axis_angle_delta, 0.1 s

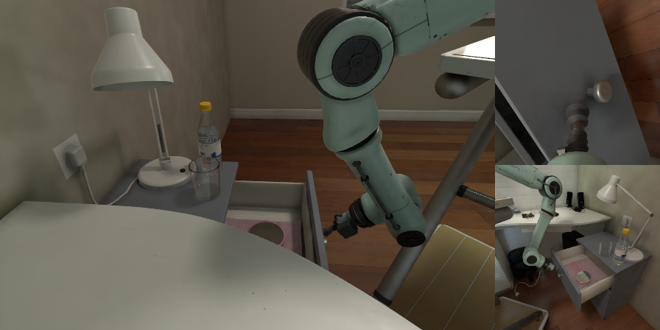R 443 -342 535, 36 -57 -74, -37 64 -67, 40. Camera 912 -57 1064, -52 -67 -53, -78 63 -3

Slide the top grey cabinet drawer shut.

position: 2.0 -2.0 0.1; rotation: -0.52 -0.37 0.77 0.6
